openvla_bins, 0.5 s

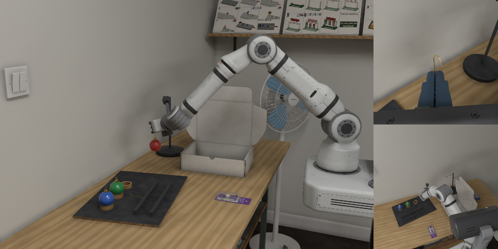R -128 15 1645, -46 17 87, 85 -20 49, 0. Base. Camera 612, 1 -97 -25

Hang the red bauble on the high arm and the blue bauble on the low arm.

181 99 194 154 107 134 7 128 128 128
